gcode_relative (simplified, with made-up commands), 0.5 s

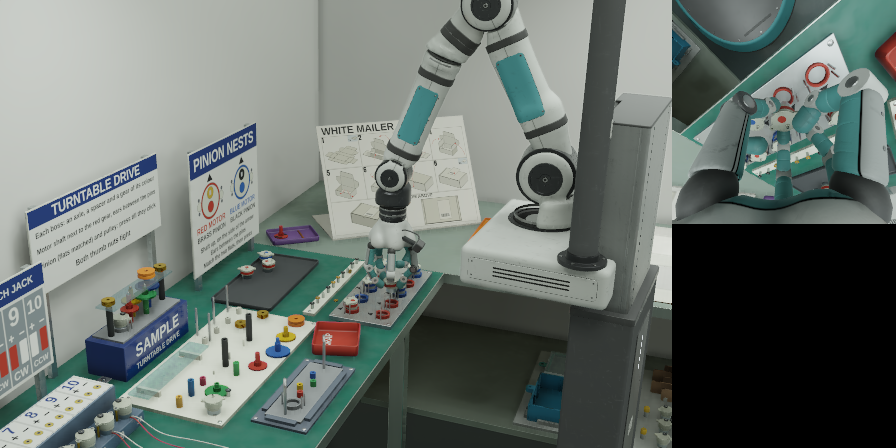R 377 53 70, 0 0 -100, 100 9 0, 28, tips 0 -21 147, 26 -8 109, 13 18 147, -14 18 147, -26 -8 109. Camera -348 1736 885, 43 -83 -35, -89 -46 0

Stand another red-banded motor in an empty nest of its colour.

G91 G1 X-0.2 Y0.7 Z-5.5 A0.0 B0.0 C0.0 S13.4
